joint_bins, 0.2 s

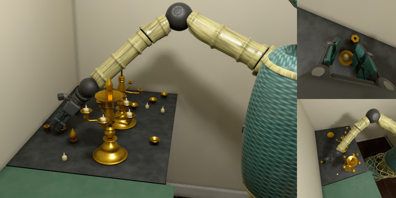R joints 113 6 34 79 85 17 63, 989 42 56, 59 25 -77, 39 -92 0, 46. Torso joints 583. Camera 98 1031 772, 38 -83 -42, -90 -43 3

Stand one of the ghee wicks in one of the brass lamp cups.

128 128 128 129 126 128 130 147 128
